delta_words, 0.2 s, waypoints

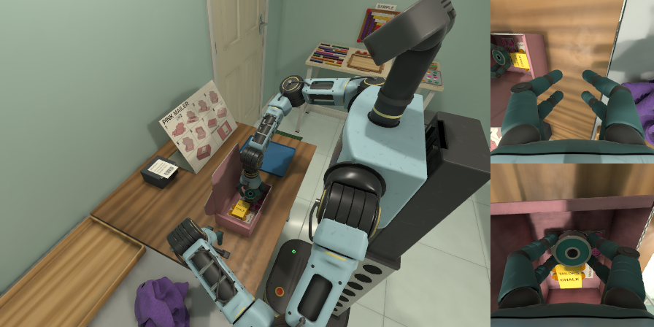R 26 831 610, 0 100 0, 88 0 -47, 39, tips 19 -27 130, 19 28 130, -19 29 131, -19 -28 131. L -105 735 331, 15 94 31, -41 34 -85, 27, tips 19 22 131, 19 -22 131, -19 -22 131, -19 23 131. Base. Camera 1636, 0 72 69, 100 0 0

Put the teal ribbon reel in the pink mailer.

R right 4 up 57 away 7 tipaway 0 open 8t500494500i500504500m500504500r500495500 L right 0 tipaway 0 close 8t500497499i500504499m500504499r500497499 B500500500
